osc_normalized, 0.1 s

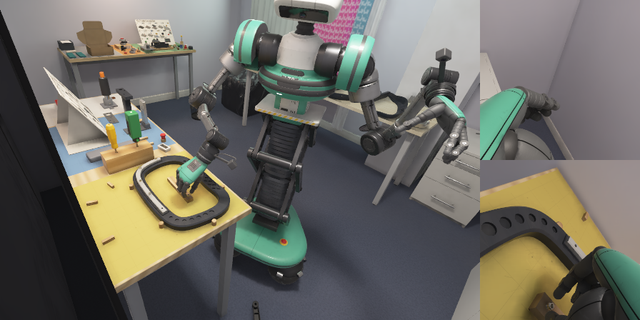R 503 -195 37, -2 -22 -98, 96 -26 4, 7, tips 15 32 124, 15 63 126, 6 44 74, -10 41 66, -21 39 59. L 396 407 398, 64 -49 -59, -61 -80 0, 96, tips 15 12 123, 21 -106 124, 4 -106 125, -13 -107 122, -28 -104 102. Base. Camera 1053 217 656, -76 -31 -56, -43 90 8

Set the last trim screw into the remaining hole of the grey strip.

[0.001, 0.000, -0.006, 0.000, 0.000, 0.000, 0.86, 0.000, 0.000, 0.000, 0.000, 0.000, 0.000, 0.000, 0.000, 0.000, 0.000, 0.000, 0.000, 0.000, 0.000, 0.000, 0.000, 0.000, 0.000, 0.000, 0.000, 0.000, -1.00, 0.000, 0.000, 0.000, 0.000, 0.000, 0.000, 0.000, 0.000, 0.000, 0.000, 0.000, 0.000, 0.000, 0.000, 0.000, 0.000, 0.000, 0.000]
